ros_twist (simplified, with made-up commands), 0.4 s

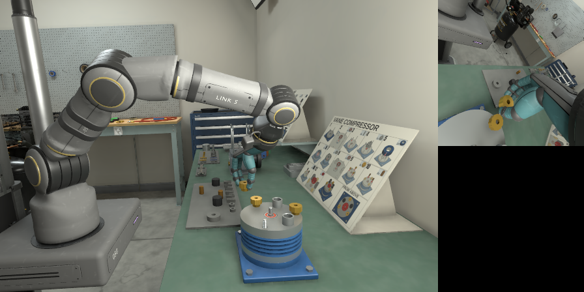R 479 30 154, -1 1 -100, -49 87 1, 21, tips 13 22 105, 21 55 105, 5 55 105. Base. Camera 407 -560 368, 2 98 -20, 100 -3 -4

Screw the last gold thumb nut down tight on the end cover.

twist: {linear: {x: 0.046, y: -0.201, z: -0.010}, angular: {x: 0.00, y: 0.00, z: -0.14}}
gripper: {position: 0.006}
thumb: {thumb_x: 0.000, thumb_y: 0.000, thumb_z: 0.000}
index: {index_x: 0.000, index_y: 0.000, index_z: 0.000}
middle: {middle_x: 0.000, middle_y: 0.000, middle_z: 0.000}
cmd_vel: {linear: {x: 0.000, y: 0.000}, angular: {z: 0.000}}
